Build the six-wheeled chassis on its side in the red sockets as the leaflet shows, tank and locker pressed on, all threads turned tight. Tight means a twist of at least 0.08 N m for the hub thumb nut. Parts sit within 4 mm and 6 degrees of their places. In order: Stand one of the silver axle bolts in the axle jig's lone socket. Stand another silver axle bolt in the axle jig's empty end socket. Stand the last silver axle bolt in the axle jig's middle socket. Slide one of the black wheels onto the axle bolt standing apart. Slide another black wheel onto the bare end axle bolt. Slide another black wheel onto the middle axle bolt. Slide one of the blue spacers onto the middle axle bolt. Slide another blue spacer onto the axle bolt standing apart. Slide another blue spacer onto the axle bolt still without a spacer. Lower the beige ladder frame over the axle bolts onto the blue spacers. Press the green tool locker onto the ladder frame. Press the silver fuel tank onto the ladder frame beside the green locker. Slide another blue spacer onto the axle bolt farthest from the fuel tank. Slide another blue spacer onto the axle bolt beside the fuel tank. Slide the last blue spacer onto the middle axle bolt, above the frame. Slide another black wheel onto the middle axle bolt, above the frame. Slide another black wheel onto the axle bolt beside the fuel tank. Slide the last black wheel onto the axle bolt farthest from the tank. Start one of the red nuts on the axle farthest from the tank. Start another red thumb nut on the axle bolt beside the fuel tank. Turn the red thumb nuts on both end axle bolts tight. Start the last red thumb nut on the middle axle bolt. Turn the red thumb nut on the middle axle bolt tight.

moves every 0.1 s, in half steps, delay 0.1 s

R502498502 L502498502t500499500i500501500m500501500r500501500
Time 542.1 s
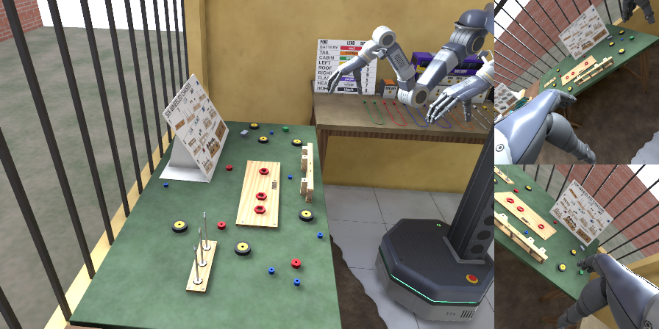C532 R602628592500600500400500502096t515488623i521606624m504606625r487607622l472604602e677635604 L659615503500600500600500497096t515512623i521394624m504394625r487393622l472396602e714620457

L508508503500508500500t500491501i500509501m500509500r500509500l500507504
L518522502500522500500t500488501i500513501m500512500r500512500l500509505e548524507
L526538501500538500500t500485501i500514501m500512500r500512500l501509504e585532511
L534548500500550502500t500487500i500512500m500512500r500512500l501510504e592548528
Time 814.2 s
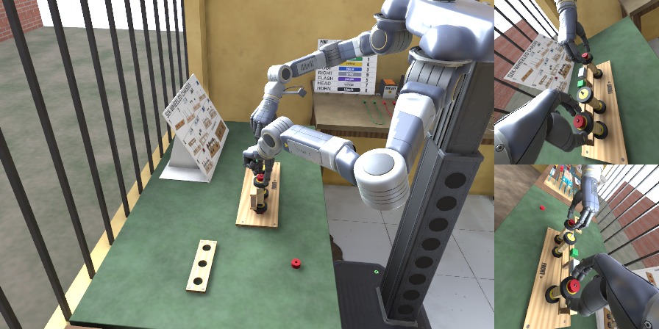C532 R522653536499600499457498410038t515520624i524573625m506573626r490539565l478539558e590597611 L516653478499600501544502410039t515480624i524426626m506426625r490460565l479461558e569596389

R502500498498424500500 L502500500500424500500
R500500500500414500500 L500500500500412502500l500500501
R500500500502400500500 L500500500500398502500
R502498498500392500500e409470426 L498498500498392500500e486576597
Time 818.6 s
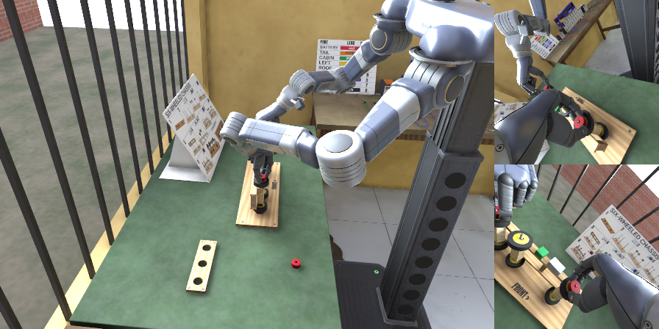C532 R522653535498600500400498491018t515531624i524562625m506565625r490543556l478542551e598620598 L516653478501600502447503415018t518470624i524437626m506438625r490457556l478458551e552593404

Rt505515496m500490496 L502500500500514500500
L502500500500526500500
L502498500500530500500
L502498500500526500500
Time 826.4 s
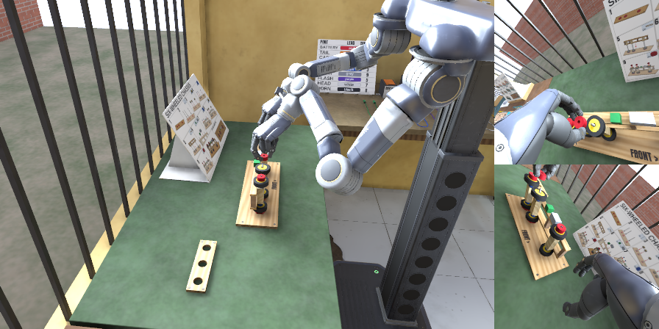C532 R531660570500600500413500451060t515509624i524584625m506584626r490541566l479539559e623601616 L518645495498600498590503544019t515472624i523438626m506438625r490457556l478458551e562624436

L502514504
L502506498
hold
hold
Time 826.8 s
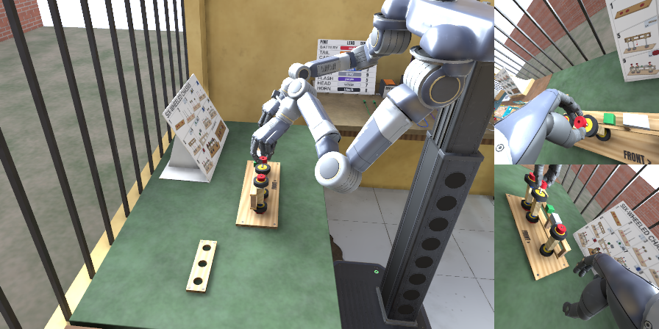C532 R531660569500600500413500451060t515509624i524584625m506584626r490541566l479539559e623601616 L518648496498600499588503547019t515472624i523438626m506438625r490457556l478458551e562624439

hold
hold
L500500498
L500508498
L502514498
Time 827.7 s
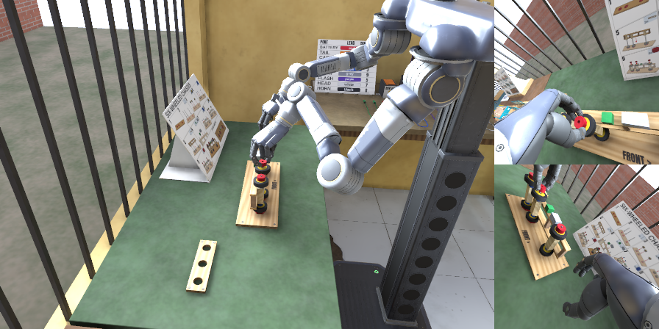C532 R531660570500600500413500451060t515509624i524584625m506584626r490541566l479539559e623601616 L517652497498600499588503547019t515472624i523438626m506438625r490457556l478458551e564626439

hold
hold
L502500498500526500500t502486496
L502500498500556500500i499507498e517504448
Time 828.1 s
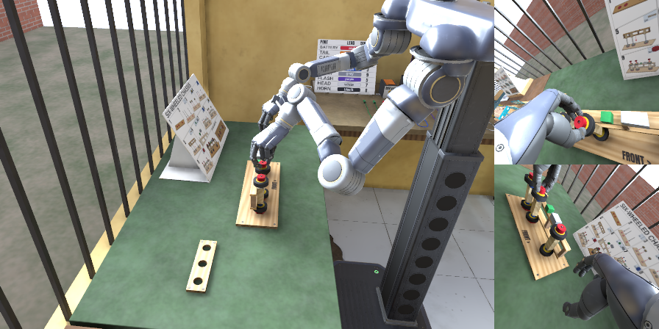C532 R531660570500600500413500451060t515509624i524584625m506584626r490541566l479539559e623601616 L517653497498600499588503547019t515472624i523438625m506438625r490457556l478458551e564626438

L502502496500580500500m500506498
L502502496500600500500e534494407
L504500496500608500500
L502502496500608498500e507460408
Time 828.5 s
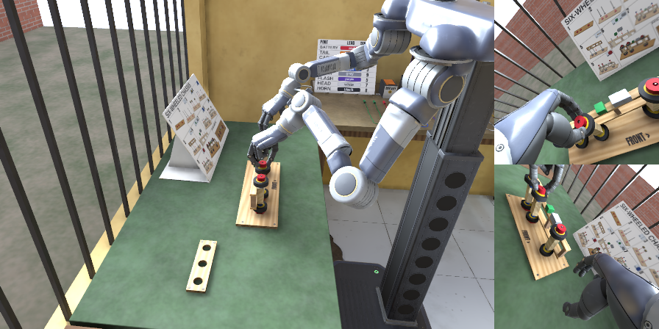C532 R531660570500600500413500451060t515509624i524584625m506584626r490541566l479539559e623601616 L517653497497600500599503490019t516471624i524437626m507438625r490457556l478458551e570626423

L502502498502604498500
L502502498502598498500
L500502496500594498500
L498502496500590500500
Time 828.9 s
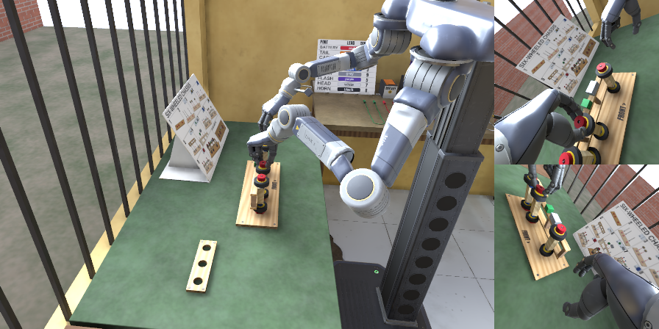C532 R531660570500600500413500451060t515509624i524584625m506584626r490541566l479539559e623601616 L518653497499600501563502422019t516471624i524437626m507438625r490457556l478458551e568615406

L500502498502588500500
L500502498502592498500
L500502498500596498500
L500502500500602500500
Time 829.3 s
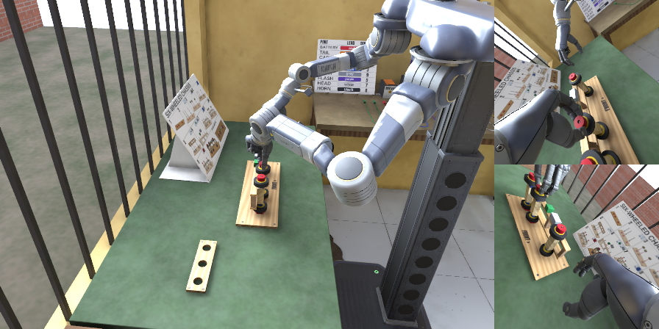C532 R531660570500600500413500451060t515509624i524584625m506584626r490541566l479539559e623601616 L517653496500600502498502400019t516471624i524437626m507438625r490457556l478458551e558605406

L502502500500608500500e431462585
L502502500498610498500
L502502500498608498500
L502500500500592500500e458462596
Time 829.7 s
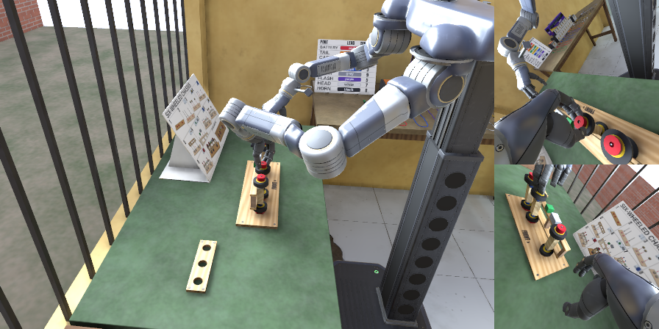C532 R531660570500600500413500451060t515509624i524584625m506584626r490541566l479539559e623601616 L517653496501600502427502432019t516471624i524437626m507438625r490457556l478458551e544597423

L502500500498570500500
L502500498498540500500
hold
Lt500486496
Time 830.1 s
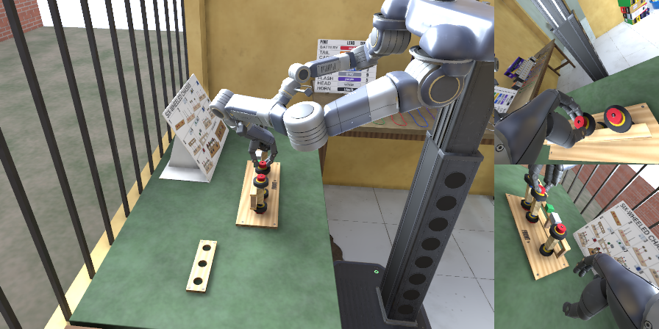C532 R531660570500600500413500451060t515509624i524584625m506584626r490541566l479539559e623601616 L517653497503600501403503478019t516471624i524437626m507438625r490457556l478458551e539591438

hold
Lt500489497i499506498m499505498
L502498500t500496499i500502499m500502499
L502496500498498500500t500501500i500499500m500499500
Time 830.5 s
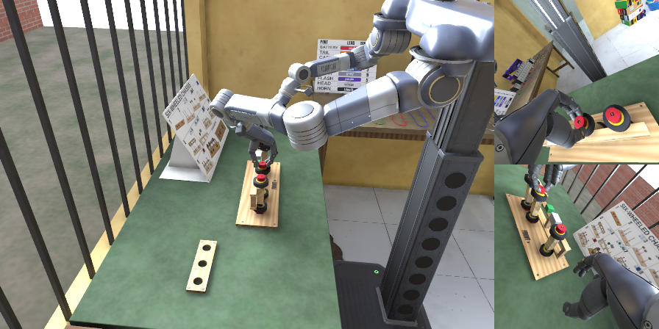C532 R531660570500600500413500451060t515509624i524584625m506584626r490541566l479539559e623601616 L517653496503600501402503479019t516471624i524437625m506438625r490457556l478458551e538591438

L502498500500478500500t500502500i500498500m501498500
L504500498500452500500t500503500i500497500m500497500
L505500494500424500500t501504500i500496500m500496500e526528424
L502500496500402502500t500507500i500491500m500491500r500501502l500501501
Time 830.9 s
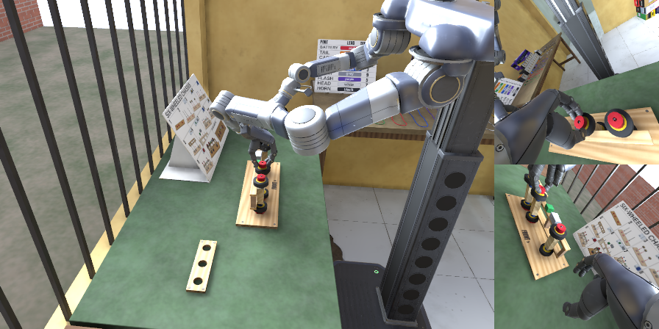C532 R531660570500600500413500451060t515509624i524584625m506584626r490541566l479539559e623601616 L517653497503600501408503461024t515474624i524435625m507436625r490457556l478458551e540594434

L502500496500392502500t500505500m500492500r500502506l501502505e556540401
L502498498502390500500r500501504l500502504
L504498498502396500500i500499500r500501503l501502504e562530424
L504498500502402500500r500502504l501502503
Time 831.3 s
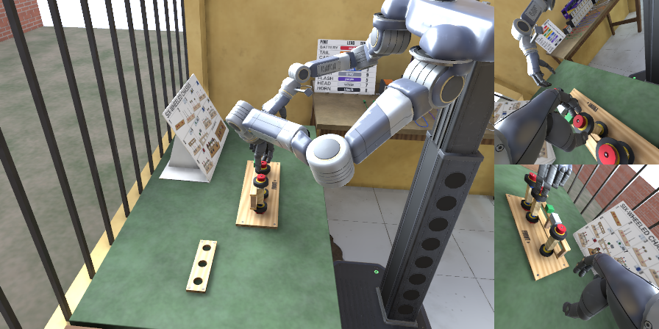C532 R531660569500600500413500451060t515509624i524584625m506584626r490541566l479539559e624601616 L517653496501600501463502407039t515480624i524426625m507427625r490459560l478460555e552602413

L502498500502408502500
L504500500500412500500r500501503
L504500500500414500500l500499501
L504500500500414500500r500499501
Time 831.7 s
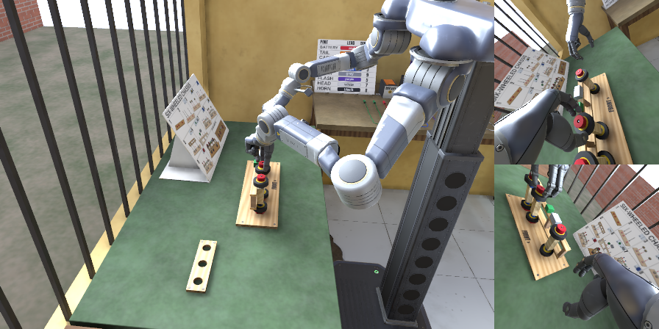C532 R531660570500600500413500451060t515509624i524584625m506584626r490541566l479539559e623601616 L517653496499600502534502406039t515480624i524426625m507426625r490461564l479462558e562607403

L502500498500410500500r500499501l500499501
L500500500500404502500l500500501
L500500500498396502500r500500501l500500501
L502500498498390500500e488542599
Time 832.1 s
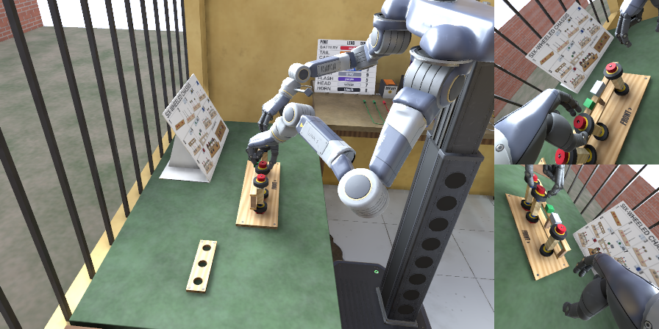C532 R531660570500600500413500451060t515509624i524584625m506584626r490541566l479539559e623601616 L517653497498600502586503449039t515480624i524426625m507426625r490460565l479461559e569619410

L502502498498388500500
L502502498498402500500e468506597
L504502498498424500500
L504502496498452500500
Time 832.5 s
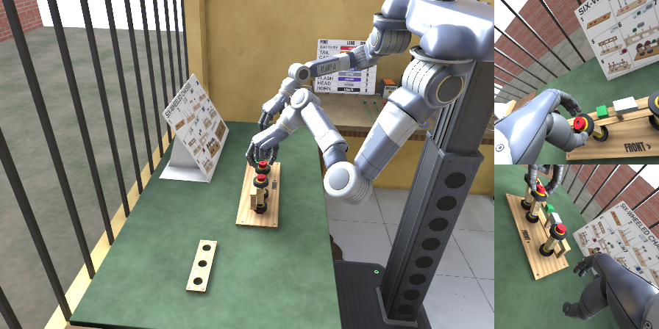C532 R531660570500600500413500451060t515509624i524584625m506584626r490541566l479539559e623601616 L517653497497600500596503527039t515480624i524427625m507426625r490460566l478461559e566626431

L504502496498480498500
hold
hold
hold
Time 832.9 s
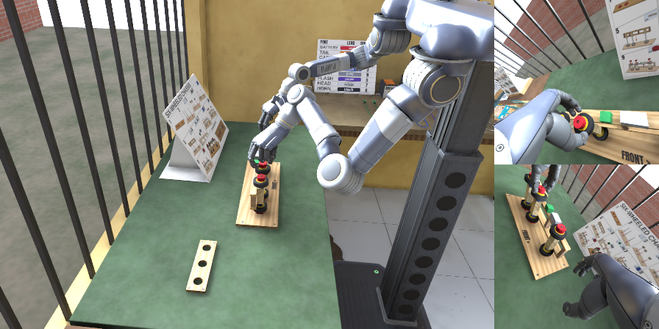C532 R531660570500600500413500451060t515509624i524584625m506584626r490541566l479539559e623601616 L517653497498600499588502547039t515480624i524427625m507426625r490460566l478461559e564625438

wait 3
L502500496
hold
hold
L500498498t500499500i500501500m500501500
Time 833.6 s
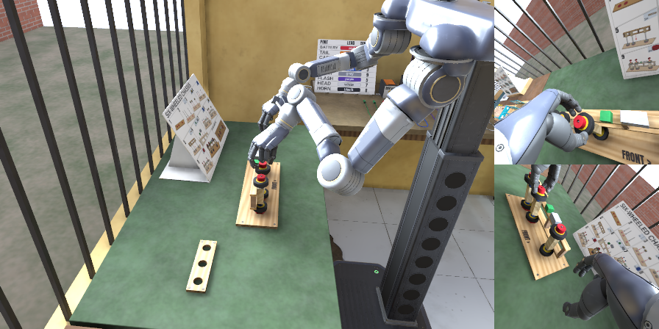C532 R531660570500600500413500451060t515509624i524584625m506584626r490541566l479539559e623601616 L518653496498600499588502547039t515480624i524427625m507426625r490460566l478461559e564625438

L500496496t500490500i500509500m500510500
Lt500488500i500512500m500512500
Lt500494500i500506500m500505500
L502500498500504502500t500495499i499503499m500503499r500500499l500500499
L502500498500526502500t500490497i499504498m500504498r500500497l501499498
